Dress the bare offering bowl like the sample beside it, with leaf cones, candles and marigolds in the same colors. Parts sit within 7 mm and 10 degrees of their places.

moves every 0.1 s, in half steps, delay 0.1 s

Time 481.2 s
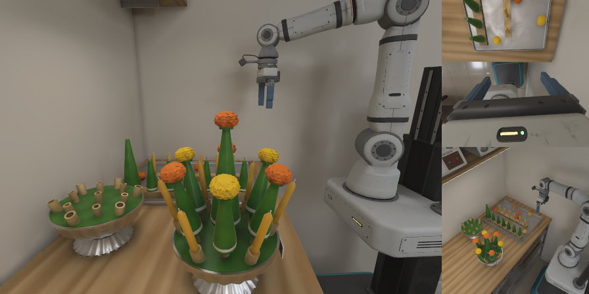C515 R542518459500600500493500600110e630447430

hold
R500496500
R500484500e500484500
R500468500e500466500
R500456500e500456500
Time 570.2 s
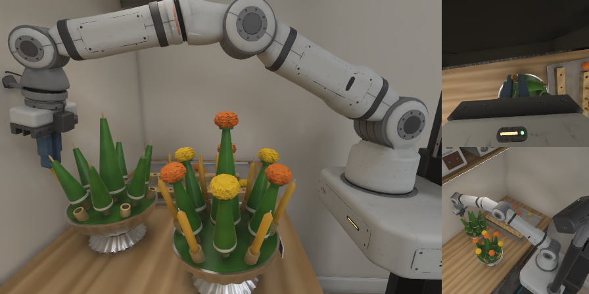C515 R411542363480597511508490599011e514473371

R508518502
R508520502
R510522503
R508520500
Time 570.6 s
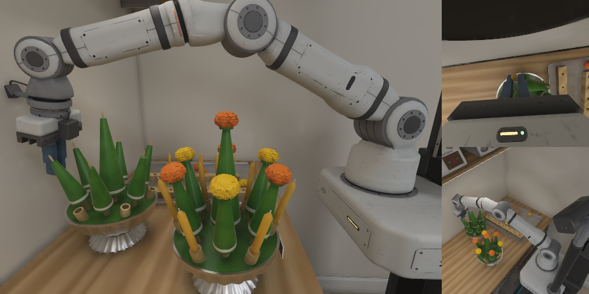C515 R413546364480597511507490599011e515473371

R506516500
R504510501
R502504501
hold
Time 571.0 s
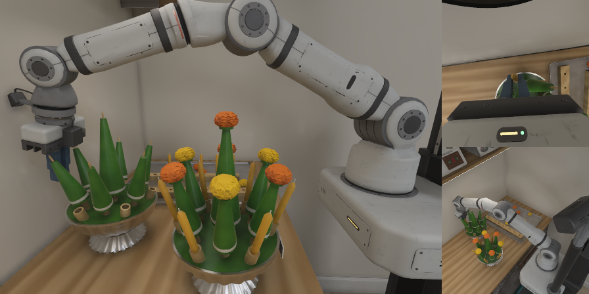C515 R414549364481597511508490599011e515472371

R502500501
hold
hold
R494484498
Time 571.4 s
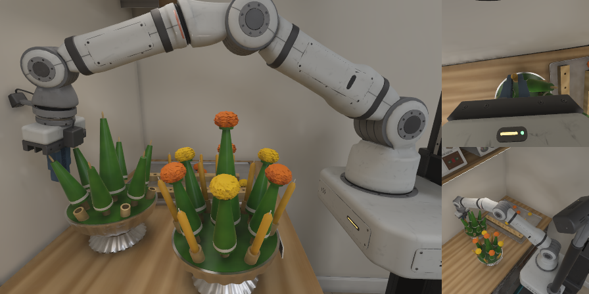C515 R414550364481597511508490599011e515472371

R490470497499500502500
R490466497
R490470499
R494482500
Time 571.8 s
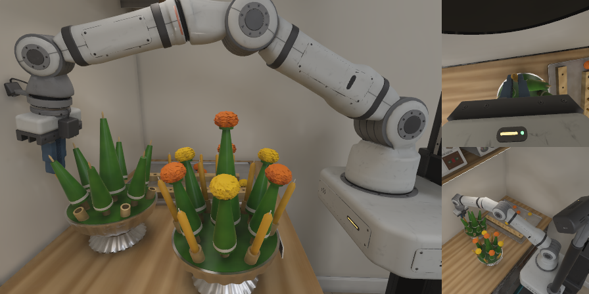C515 R412544364480597511508490599011e515472371

hold
hold
hold
hold
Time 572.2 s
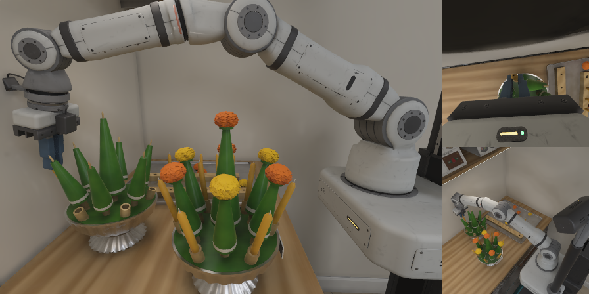C515 R412542364480597511508490599011e515473371

R504510499500494500500
R508518500497490501500
R510524501497492501500
R510524503
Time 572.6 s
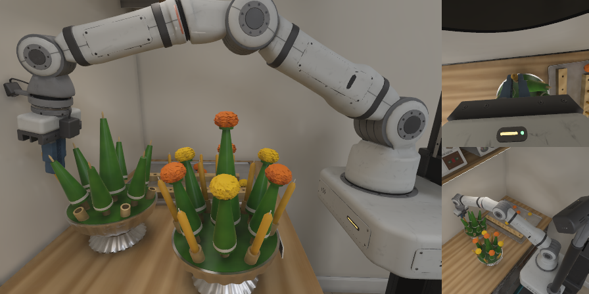C515 R413545364479597509503491600011e515471372

R508524500
R508524502
R508518502
R506512502
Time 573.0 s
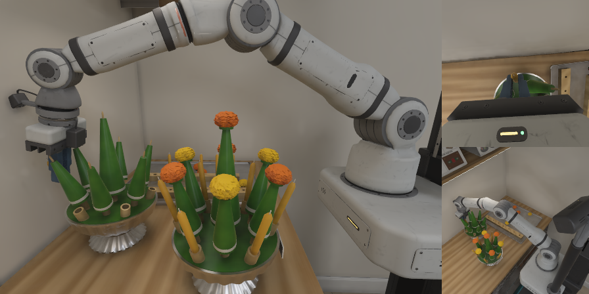C515 R414551364479597509503491600011e516470372

R502504501
hold
hold
R502504501500500500511
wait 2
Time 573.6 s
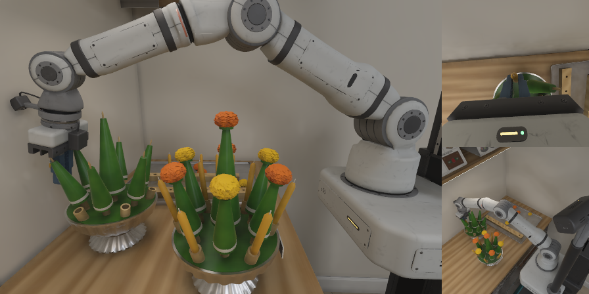C515 R415551364478597509503492600011e516469372

hold
R500498500
hold
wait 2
R499474497
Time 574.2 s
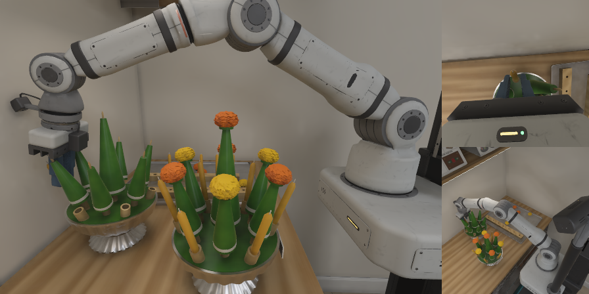C515 R415552364479597509503492600022e516469372

R497446497
R499416502
R505404512
R515408538497500501500
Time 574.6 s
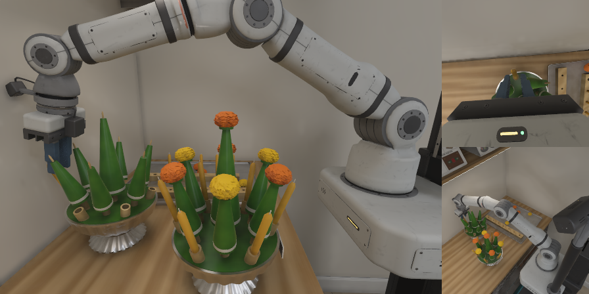C515 R414542364479597509502491600022e518467372

R527426563497502503500
R537454585497502503500
R542478595499502504500
R545496598499502504500
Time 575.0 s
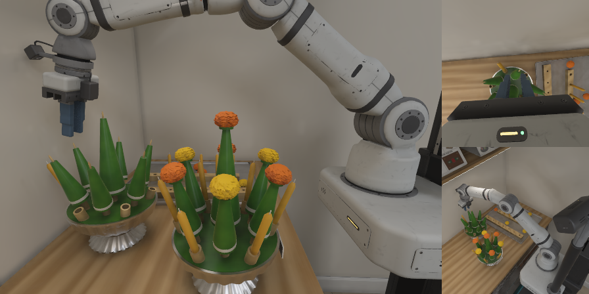C515 R419526376477597507503493600022e525456379

R547504598499500504500
R547510598497500503500
R545514600496502505500
R543518597
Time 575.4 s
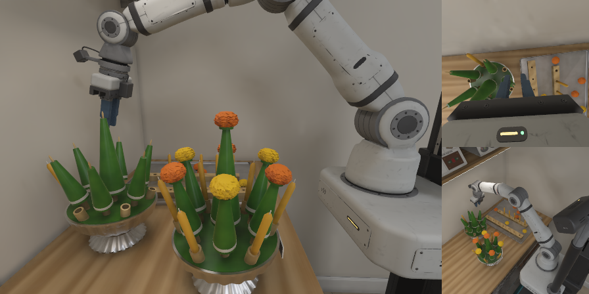C515 R429526397474596506504495600022e534446389

R544522595499502504500
R544528595499502504500
R544530595499502504500
R544536593499500504500
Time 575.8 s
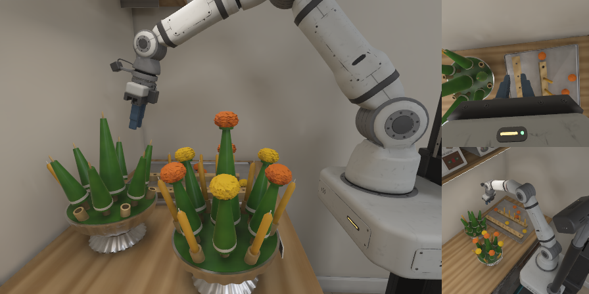C515 R437530416471595505505497600022e541441398

R543542593499500504500
R541546590499502504500
R539552585497502503500
R534562573
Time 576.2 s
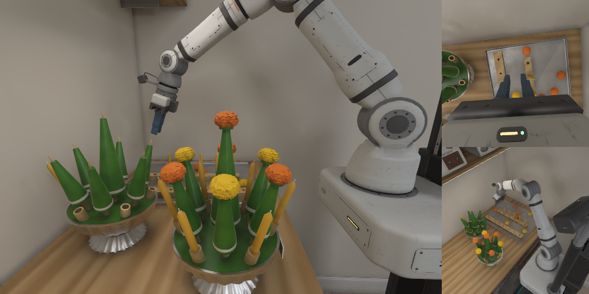C515 R447540439467594503506499600022e544441407

R526570558499502502500
R515564534
R507548511
R502526501
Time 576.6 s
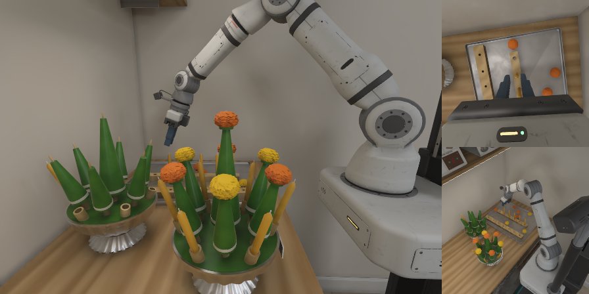C515 R453554451466594502507500600022e542446415

hold
hold
hold
hold
R498518499499500502500
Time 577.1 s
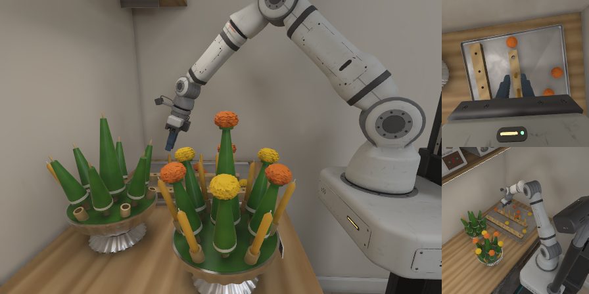C515 R453557451466594503507500600022e540447416

R498536499
R500548500
R500546500
R503538499
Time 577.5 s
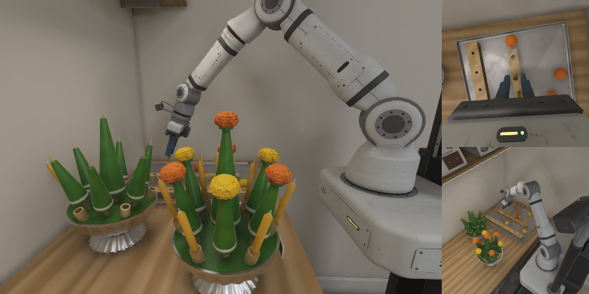C515 R453564451465594502507500600022e538450417

R501526498
R500514500
hold
hold
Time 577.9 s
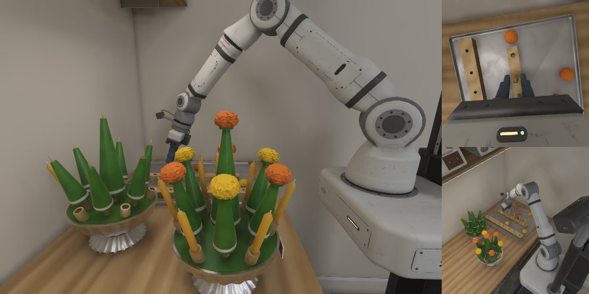C515 R453570451465594503507500600022e536453418

hold
hold
R500498500500498500488
hold
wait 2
